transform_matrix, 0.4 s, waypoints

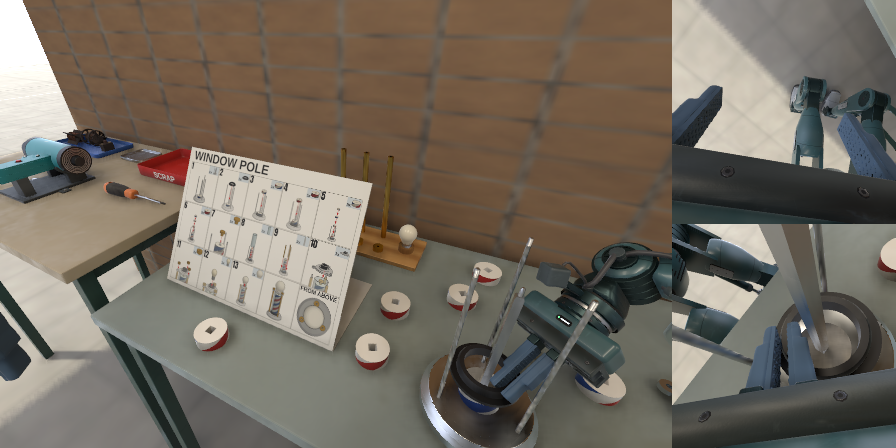R 322 -262 98, -23 75 -62, 97 21 -12, 9. L 329 309 237, -1 0 -100, 0 -100 0, 110. Base. Head -8 32. Camera 118 -12 490, 84 -12 -53, -14 -99 0
right matrix: -0.041 0.971 -0.235 0.322 0.626 0.208 0.752 -0.262 0.779 -0.116 -0.617 0.098; gripper: 0.009
left matrix: 1.000 0.000 -0.007 0.329 0.000 -1.000 -0.004 0.309 -0.007 0.004 -1.000 0.237; gripper: 0.110
base: 0.000 0.000 0.000
head: -0.136 0.559

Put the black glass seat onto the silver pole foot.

right matrix: -0.041 0.971 -0.235 0.320 0.626 0.208 0.752 -0.263 0.779 -0.116 -0.616 0.088; gripper: 0.008
left matrix: 1.000 0.001 0.000 0.330 0.001 -1.000 -0.001 0.309 0.000 0.001 -1.000 0.236
